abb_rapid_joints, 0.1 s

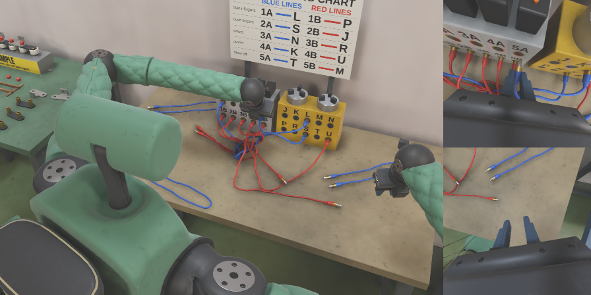R joints 75 72 -67 125 85 -74 12, 678 -328 179, 32 28 -91, 64 -76 0, 27. L joints 94 45 -98 111 58 -80 85, 831 192 119, 52 14 -84, 26 -97 -1, 12. Torso joints 632. Base. Camera -256 -527 1076, 58 49 -65, 62 -78 -3
T_ROB_R: MoveAbsJ [74.7,72.1,-67.4,124.7,85.3,-74.3,11.8], vmax, fine, tool0;
T_ROB_R: g_MoveTo 27.2;
T_ROB_L: MoveAbsJ [93.9,45.4,-98.3,111.4,57.5,-79.8,85.4], vmax, fine, tool0;
T_ROB_L: g_MoveTo 12.3;
Set_torso [632.2];
Set_base [0.0,0.0,0.0];

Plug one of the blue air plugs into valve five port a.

T_ROB_L: MoveAbsJ [93.9,45.6,-98.2,111.0,58.2,-79.7,84.7], vmax, fine, tool0;
T_ROB_L: g_MoveTo 0.2;
Set_base [0.1,0.0,0.0];
